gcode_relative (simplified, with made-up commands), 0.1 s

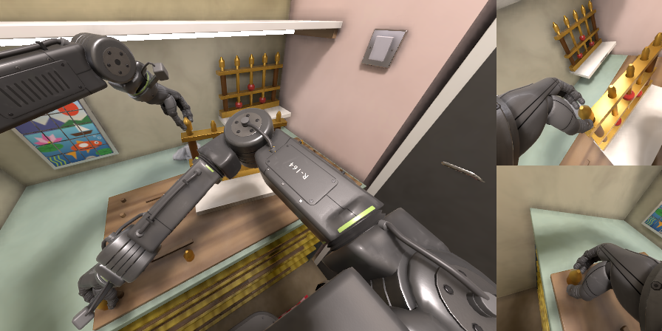R 336 206 31, -24 24 -94, 70 71 0, 28, tips 13 19 104, 20 60 105, 5 59 105, -8 34 56, -18 32 50. L 584 -79 271, -17 -26 -95, -87 50 2, 29, tips 14 -17 105, 19 -59 105, 5 -58 104, -8 -35 48, -18 -34 44. Base. Camera 129 -38 490, 66 -34 -67, -46 -89 0

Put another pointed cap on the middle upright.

T1 G91 G1 X0.0 Y0.0 Z0.0 A0.0 B0.0 C0.0 S22.8
T1 M100 (thumb) 0.0 3.3 0.0
T1 M100 (middle) 0.0 -2.0 -0.4
T1 M100 (ring) 0.1 -0.2 -1.2
T2 G91 G1 X2.3 Y4.4 Z7.1 A0.0 B0.0 C0.0 S31.5
T2 M100 (thumb) -1.2 -0.2 0.8
T2 M100 (ring) 0.1 2.2 0.1
